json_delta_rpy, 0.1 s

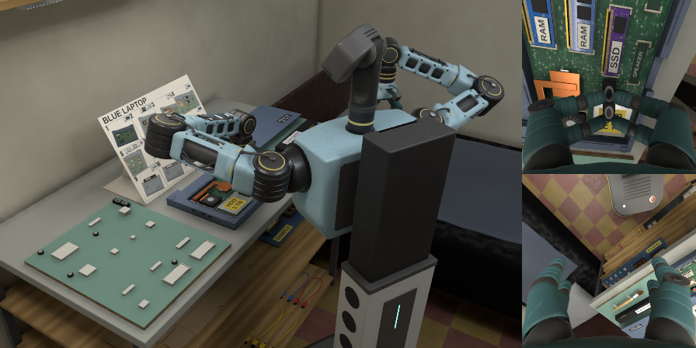R 300 -292 1043, 0 0 -100, 20 98 0, 112, tips 19 -66 131, 19 66 131, -19 66 131, -19 -66 131. L 413 137 868, 0 1 -100, -80 -60 -1, 6, tips 19 11 108, 19 -11 109, -19 -11 109, -19 11 108. Base. Camera -769 718 1740, 74 -41 -53, -48 -88 0

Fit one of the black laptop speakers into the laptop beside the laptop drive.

{"right": {"position": {"x": 0.0, "y": -0.3, "z": -0.1}}, "left": {"position": {"x": -1.2, "y": -10.0, "z": -2.7}, "rotation": {"roll": 0.0, "pitch": 0.1, "yaw": -1.2}, "grip": 0.00}}
